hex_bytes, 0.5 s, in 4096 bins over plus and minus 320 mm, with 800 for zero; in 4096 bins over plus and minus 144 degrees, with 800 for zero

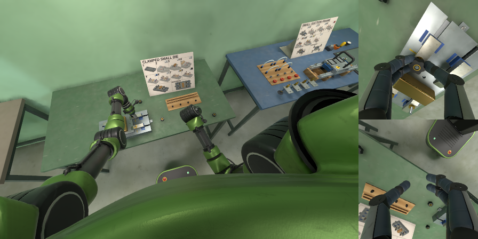R 91 784 357, 0 100 0, -58 0 -82, 32, tips 0 -25 145, 12 24 146, -12 24 146. L -349 865 450, -10 99 10, 72 14 -68, 21, tips 0 20 145, 12 -16 146, -12 -20 147. Base. Camera 957, 0 90 43, 100 0 0

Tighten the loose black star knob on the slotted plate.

800800800800800800BE98008008008008008008008008007E68048007FD878B55F4B800800800800800800800800800800800800
